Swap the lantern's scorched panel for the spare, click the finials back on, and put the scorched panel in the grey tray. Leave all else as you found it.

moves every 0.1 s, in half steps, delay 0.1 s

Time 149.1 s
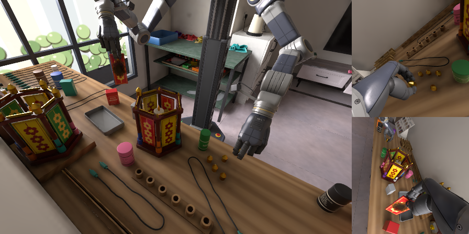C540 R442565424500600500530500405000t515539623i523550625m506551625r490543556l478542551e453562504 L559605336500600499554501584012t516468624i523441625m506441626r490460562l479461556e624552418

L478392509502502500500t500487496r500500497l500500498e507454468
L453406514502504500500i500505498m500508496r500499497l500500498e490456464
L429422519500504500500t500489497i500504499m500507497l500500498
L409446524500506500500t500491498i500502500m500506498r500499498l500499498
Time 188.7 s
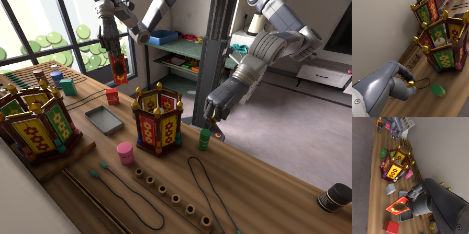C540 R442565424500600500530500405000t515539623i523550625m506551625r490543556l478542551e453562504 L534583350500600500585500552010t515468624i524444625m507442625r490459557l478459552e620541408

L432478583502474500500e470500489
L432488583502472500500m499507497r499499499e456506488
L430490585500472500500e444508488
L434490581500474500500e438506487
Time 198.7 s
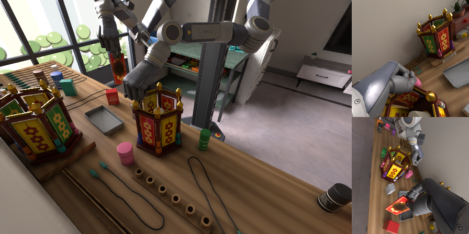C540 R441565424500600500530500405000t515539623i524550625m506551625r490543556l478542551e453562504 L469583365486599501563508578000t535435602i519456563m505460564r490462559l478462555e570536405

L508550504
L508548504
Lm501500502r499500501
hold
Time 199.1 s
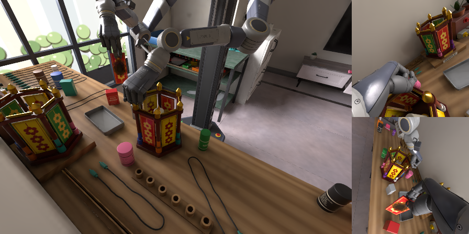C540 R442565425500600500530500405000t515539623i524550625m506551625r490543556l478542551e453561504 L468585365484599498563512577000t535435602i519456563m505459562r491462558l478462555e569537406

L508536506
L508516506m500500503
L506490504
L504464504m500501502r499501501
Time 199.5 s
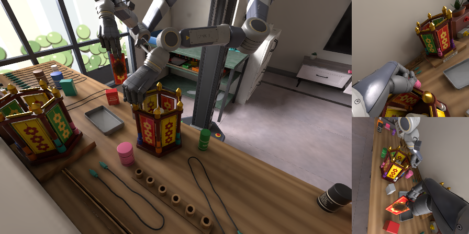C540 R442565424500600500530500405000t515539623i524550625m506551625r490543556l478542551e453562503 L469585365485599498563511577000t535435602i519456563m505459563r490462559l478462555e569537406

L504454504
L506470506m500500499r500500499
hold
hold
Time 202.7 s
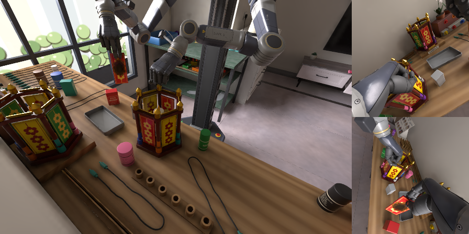C540 R442565425500600500530500405000t515539623i524550625m506551625r490543556l478542551e453561504 L486585397483599497562513577000t535435602i521458564m505459563r490463558l478462555e588548408

L504542504m501501502
L504516504
L510488502m501501503r499500502
L530468489e526488491
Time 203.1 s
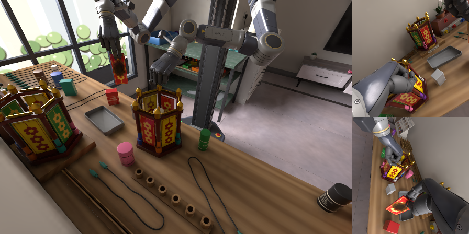C540 R442566424500600500530500405000t515539623i524550625m506551625r490543556l478542551e453562503 L486585397485599498563511577000t535435602i521458564m505460563r491462558l478462555e588548407

L557458474e554486490
L584470466m500500499e578494499
L590492462r500500499e584504510
L563524471e561516519
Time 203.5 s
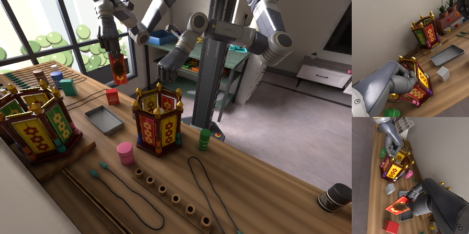C540 R441565424500600500530500405000t515539623i524550625m506551625r490543556l478542551e453562504 L496579392485599501562509578000t535435602i521458564m506460565r490462559l478462555e598546406

L531550483e531524521
L508558494e513524519
L502550500e503520516
L504550506m500499501r500500501e499516512
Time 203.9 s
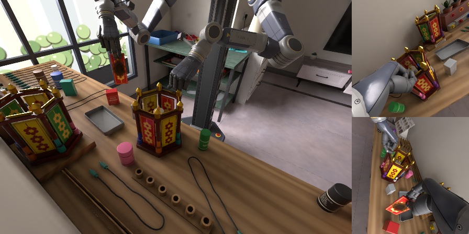C540 R442565424500600500530500405000t515539623i524550625m506551625r490543556l478542551e452562504 L504585387484599500563511577000t535435602i521458564m506460563r490462558l478462555e608550410

hold
hold
L504546504m500500502r500501502
L504528504m500500503
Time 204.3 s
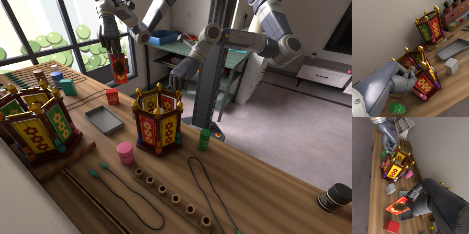C540 R442565425500600500530500405000t515539623i524550625m506551625r490543556l478542551e453561504 L504585387484599496563513577000t535435602i521458564m506459562r490462557l478462555e607550410

L504506504r500500503
L502480502r500500502
L502458502
L502460504r500500499e499480488
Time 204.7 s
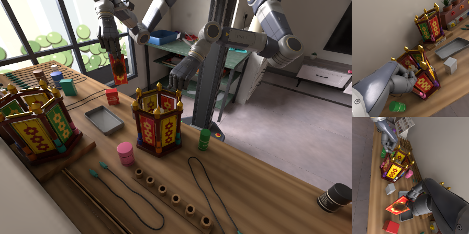C540 R441566424500600500530500405000t515539623i524550625m506551625r490543556l478542551e452562503 L505584387486599500563509577000t535435602i521458564m505460565r490462560l478462555e607549409

L504480508m500500499
hold
hold
L500500498
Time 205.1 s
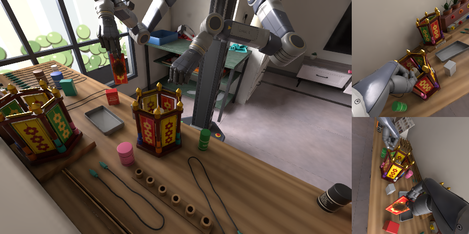C540 R442565424500600500530500405000t515539623i524550625m506551625r490543556l478542551e453562504 L505579388485599501563509578000t535435602i521458564m506459564r490463559l478462555e607547408

hold
R498500498502494502500 L502484502
R490502494506484504500 L502460502
R487504487510476506500 L522448497496496500500
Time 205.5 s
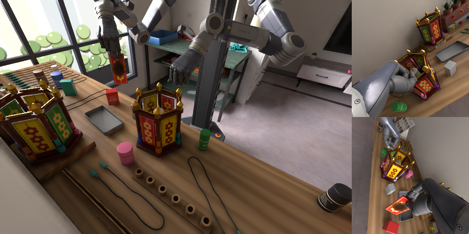C540 R441565424499600501532501405000t515539623i524550625m506551625r490543556l478542551e452561503 L505578388485599501562508578000t535435602i521458564m506460564r490463559l478462555e607546407

R483504485512472509500 L556454490492490502500e542486502
R483504483514470509500 L587466482490486502500e567496517
R485504483514470509500 L603476480488484501500e579506531
R485504485512470509500 L605482480488482501500e580510541
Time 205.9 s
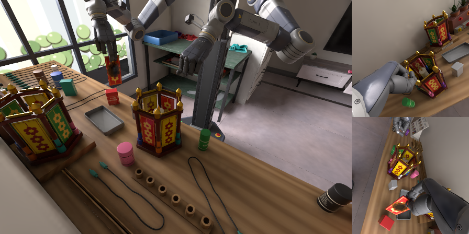C540 R437567421493599509550511414000t515539623i524550625m506551625r490543556l478542551e447553498 L515568385484599495557513581000t535435602i521458564m506460564r490463559l478462555e615544408

R483504485512468509500 L605484480488482501500e580508547
R483504485512470509500 L603484480486482499500e578508553
R483504487510476508500 L603484480486482499500e573506561
R488502493506484506500 L603482480488484501500e571504569
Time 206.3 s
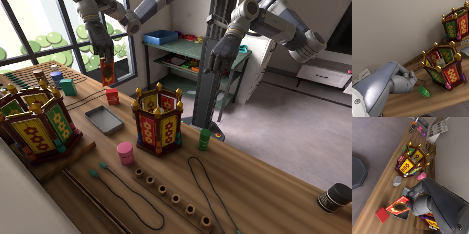C540 R433568417485598516567522429000t515539623i524550625m506551625r490543556l478542551e443544490 L538564380484597483546522586000t535435602i521458564m506460564r490463559l478462555e633546419

L603482480488484501500e565504573
L605482482486482499500e559502577
R500498502500500500500 L605482480486482501500e552500584
L603484480488482501500e544498584
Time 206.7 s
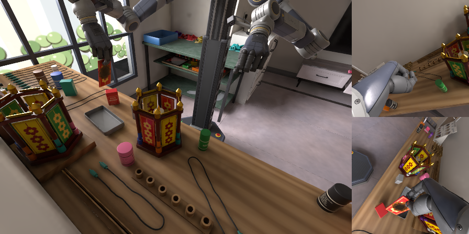C540 R431568416481597517572526435000t515539623i524550625m506551625r490543556l478542551e443542488 L560560375486595471534531589000t535435602i521458564m506460564r490463559l478462555e648547435

L601484480488482501500e537498582
L589486482488484499500e527496569
L569488487490488500500
L542492494494492500500
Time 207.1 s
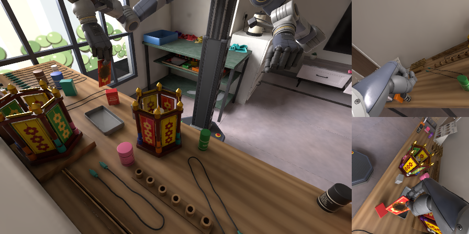C540 R431568416481597517572526435000t515539623i524550625m506551625r490543556l478542551e443541487 L582557369490592461522540589000t535435602i521458564m506460564r490463559l478462555e656546453

L518496499
hold
hold
hold
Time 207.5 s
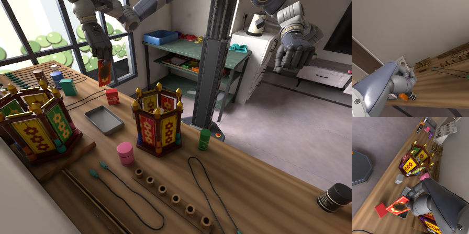C540 R431568416481597517572526435000t515539623i524550625m506551625r490543556l478542551e443541487 L587556368491591459519542589000t535435602i521458564m506460564r490463559l478462555e657546458

L500500502t500501502i500503504
Lt499513512i499505525m500502512
Lt493537522i501487552m499490540r500499502l501500501
Lt490559520i504448556m500459556r500499504l501500502
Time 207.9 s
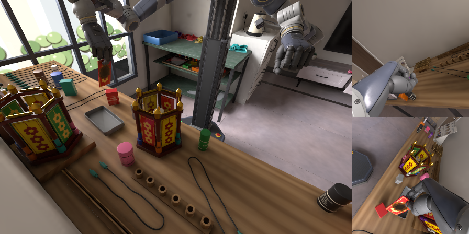C540 R431568416481597517572526435000t515539623i524550625m506551625r490543556l478542551e443541488 L587556368491591459519542589000t535444610i520464580m506462573r490462559l478462555e657546457

Lt484558509i506437534m500436544r500499504l501499503
Lt486541499i502454506m502451519l501500502
Lt490520496i500479496m502471502
Lr500499501l500500501
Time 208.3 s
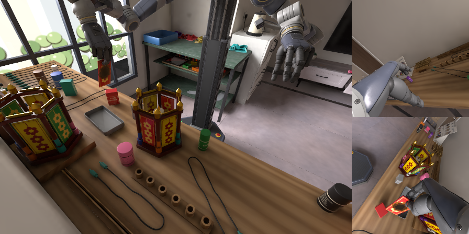C540 R431568416481597517572526435000t515539623i524550625m506551625r490543556l478542551e443541488 L587556368491591459519542589092t518508624i525401626m506402626r490461563l479462558e657546457

Lr500499501l500499501
Lr500499501
Lr500499502l500499501 B507498500
B519496500
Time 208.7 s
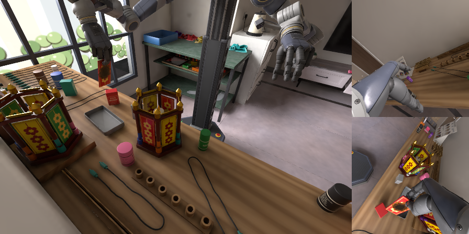C540 R431568416481597517572526435000t515539623i524550625m506551625r490543556l478542551e443541488 L587556368491591459519542589096t515512623i524398626m507394625r490460565l479461559e657546457

B532493500
B538491501
B538491501
B531493500
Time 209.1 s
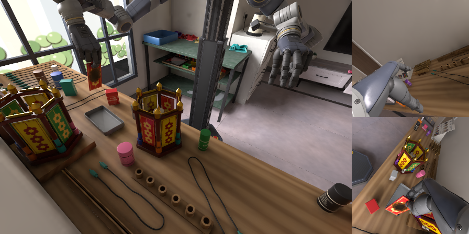C540 R422568405481597517572526435000t515539623i524550625m506551625r490543556l478542551e435541478 L578556357491591459519542589096t515513623i524398626m507394625r490460566l479461560e650546448

B518496500
hold
Li500496499
hold
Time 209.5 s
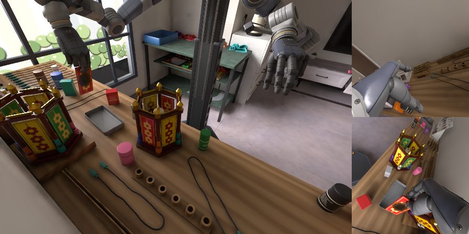C540 R417568400481597517572526435000t515539623i524550625m506551625r490543556l478542551e429542472 L573556352491591459519542589096t515513623i524398626m507394625r490460566l479461560e644546442

hold
hold
hold
hold
